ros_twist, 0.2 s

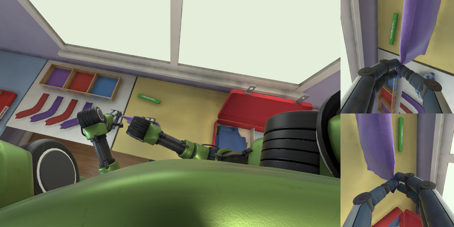R 329 73 257, 62 -20 -76, 72 -23 65, 0, tips 0 -8 145, 12 4 147, -12 5 147. L 390 258 257, 62 -20 -76, -72 23 -65, 0, tips 0 8 145, 12 -5 147, -12 -5 147. Base. Head -6 69. Camera 87 -4 1001, 36 -4 -93, -10 -100 0

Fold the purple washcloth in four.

right_twist: {linear: {x: 0.003, y: -0.001, z: -0.037}, angular: {x: 0.05, y: 0.07, z: 0.00}}
right_gripper: {position: 0.000}
right_thumb: {thumb_x: 0.000, thumb_y: 0.000, thumb_z: 0.000}
right_index: {index_x: 0.000, index_y: 0.000, index_z: 0.000}
right_middle: {middle_x: 0.000, middle_y: 0.000, middle_z: 0.000}
left_twist: {linear: {x: 0.006, y: -0.001, z: -0.036}, angular: {x: 0.03, y: 0.05, z: 0.00}}
left_gripper: {position: 0.001}
left_thumb: {thumb_x: 0.000, thumb_y: 0.000, thumb_z: 0.000}
left_index: {index_x: 0.000, index_y: 0.000, index_z: 0.000}
left_middle: {middle_x: 0.000, middle_y: 0.000, middle_z: 0.000}
cmd_vel: {linear: {x: 0.000, y: 0.000}, angular: {z: 0.00}}
head: {pan: 0.00, tilt: 0.00}
